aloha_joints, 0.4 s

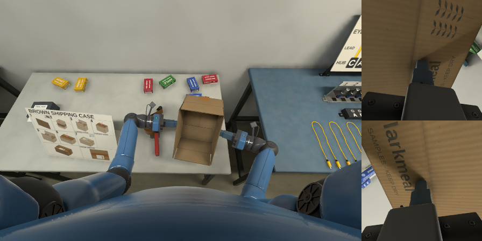R joints 34 -5 84 80 -96 111, 432 -191 961, 43 89 -16, -71 44 54, 0. L joints 3 10 66 81 -91 109, 480 16 961, 0 -99 -16, 83 8 -55, 0. Torso joints 794. Base. Head 0 61. Camera 95 0 1702, 48 0 -88, 0 -100 0
[0.051, 0.179, 1.152, 1.406, -1.584, 1.910, 0.00, 0.596, -0.091, 1.470, 1.389, -1.677, 1.941, 0.00, 0.794, 0.000, 0.000, 0.000, 0.000, 1.071]

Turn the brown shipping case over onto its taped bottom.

[0.016, 0.167, 1.250, 1.236, -1.565, 2.412, 0.00, 0.551, -0.103, 1.560, 1.228, -1.649, 2.421, 0.00, 0.794, 0.000, 0.000, 0.000, 0.002, 1.070]
